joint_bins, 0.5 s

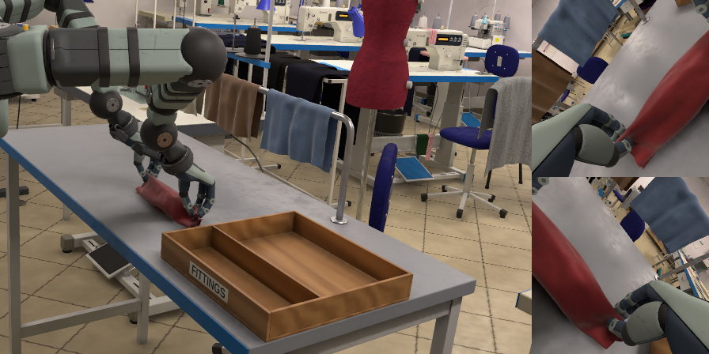R joints 99 28 59 113 54 40 -13, 492 -117 853, 1 0 -100, 100 2 1, 0, tips 12 34 103, 17 46 105, 4 47 105, -11 42 102. L joints 108 19 46 112 44 34 -7, 495 97 858, 0 -1 -100, -100 6 0, 0, tips 14 -37 102, 17 -49 105, 3 -48 104, -10 -45 102. Torso joints 749. Base. Camera -221 -1243 1354, 59 75 -30, 80 -60 9

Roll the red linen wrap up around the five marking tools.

124 125 128 112 122 111 117 0 128 128 128 128 128 128 128 128 128 128 128 128 122 125 128 111 124 109 120 0 128 128 128 128 128 128 128 128 128 128 128 128 128 128 128 128
